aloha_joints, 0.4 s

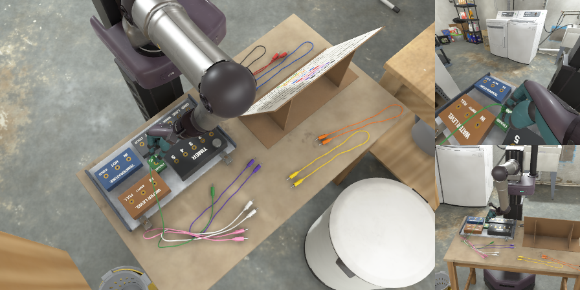R joints 6 75 1 126 100 -42 79, 199 -178 74, 16 -56 -81, -96 -28 0, 2, tips 14 32 125, 17 53 126, 6 44 65, -10 43 57, -22 41 52. Torso joints 867. Base. Camera 677 -249 1149, -33 21 -92, 63 77 -5
[0.109, 1.313, 0.010, 2.204, 1.748, -0.739, 1.371, 0.02, 0.014, 0.032, 0.125, 0.017, 0.053, 0.126, 0.006, 0.044, 0.065, -0.010, 0.043, 0.057, -0.022, 0.041, 0.052, 0.867, 0.000, 0.000, 0.000]

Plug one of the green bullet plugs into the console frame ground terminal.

[0.108, 1.341, 0.007, 2.183, 1.737, -0.732, 1.382, 0.00, 0.017, 0.045, 0.121, 0.018, 0.047, 0.124, 0.006, 0.044, 0.065, -0.010, 0.042, 0.058, -0.021, 0.041, 0.053, 0.867, 0.000, 0.000, 0.000]
